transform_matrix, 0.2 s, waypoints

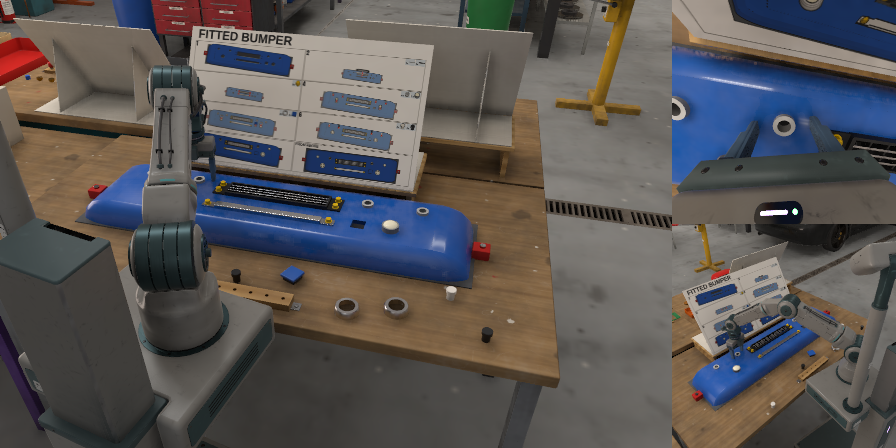R 610 370 81, 0 0 -100, 41 -91 0, 72. Base. Camera -504 -560 890, 75 33 -57, 41 -91 0
matrix: 0.912 0.411 0.002 0.610 0.411 -0.912 0.002 0.370 0.002 -0.001 -1.000 0.081; gripper: 0.072
base: 0.000 0.000 0.000

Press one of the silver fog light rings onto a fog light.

matrix: 0.912 0.411 0.003 0.606 0.411 -0.912 0.004 0.361 0.004 -0.002 -1.000 0.097
